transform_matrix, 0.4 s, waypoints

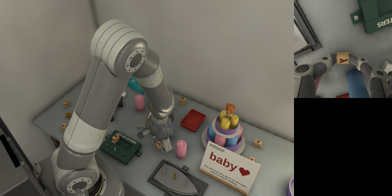R 425 52 41, 1 6 -100, 14 99 6, 22, tips 0 -24 175, 30 119 162, 0 21 178, -30 119 162. Base. Camera -18 -474 996, 43 57 -70, 77 -64 -5
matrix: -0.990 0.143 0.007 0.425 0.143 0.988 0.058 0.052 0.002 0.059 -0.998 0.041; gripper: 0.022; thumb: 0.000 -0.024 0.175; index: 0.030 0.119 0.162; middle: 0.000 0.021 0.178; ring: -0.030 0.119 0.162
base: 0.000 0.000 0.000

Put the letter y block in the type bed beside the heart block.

matrix: -0.970 -0.243 -0.020 0.403 -0.243 0.967 0.079 0.080 0.000 0.081 -0.997 0.070; gripper: 0.007; thumb: 0.000 -0.011 0.171; index: 0.030 0.106 0.170; middle: 0.000 0.001 0.169; ring: -0.030 0.106 0.170
